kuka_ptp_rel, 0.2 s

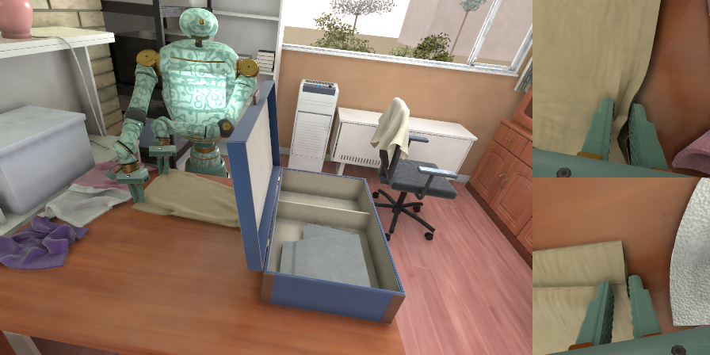R joints 54 4 -23 51 56 -99 -123, 631 -150 17, 18 17 -97, -19 -96 -20, 17. L joints 46 -12 -78 78 47 -119 -75, 422 -116 18, 47 9 -88, -17 -97 -19, 17. Torso joints 320. Base. Camera 1538 280 709, -85 6 -52, 2 100 9

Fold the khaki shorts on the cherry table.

R: PTP_REL {A1 -0.01, A2 -0.11, A3 0.05, A4 -0.07, A5 0.09, A6 0.28, A7 -0.09}
R: GRIP(11.2)
L: PTP_REL {A1 -0.14, A2 0.21, A3 -0.14, A4 0.41, A5 -0.22, A6 -0.50, A7 0.30}
L: GRIP(11.1)
SET_base({forward 0.0, left 0.1, turn_left 0.05})
